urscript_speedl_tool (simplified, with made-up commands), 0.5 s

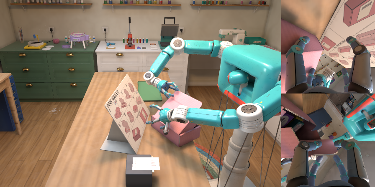R 210 586 1221, 69 17 -71, 18 -98 -7, 46, tips 0 -30 123, 30 0 123, 0 29 123, -29 0 123. L 93 664 1086, -52 50 69, -73 15 -66, 118, tips 0 66 123, 67 0 123, 0 -66 123, -66 0 123. Base. Camera 773, 0 43 90, 100 -1 0

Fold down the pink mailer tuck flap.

right: speedl(in_tool([0.000, 0.000, 0.000, 0.00, 0.00, 0.00]), a=5)
right: rq_move(188)
right: set_thumb([0.000, 0.010, 0.000])
right: set_index([-0.010, 0.000, 0.000])
right: set_middle([0.000, -0.010, 0.000])
right: set_ring([0.013, 0.000, 0.000])
left: speedl(in_tool([0.000, 0.000, 0.000, 0.00, 0.00, 0.00]), a=5)
left: rq_move(10)
left: set_thumb([0.000, 0.000, 0.000])
left: set_index([0.000, 0.000, 0.000])
left: set_middle([0.000, -0.002, -0.001])
left: set_ring([0.000, 0.000, 0.000])
set_base([0.000, 0.000, 0.000])
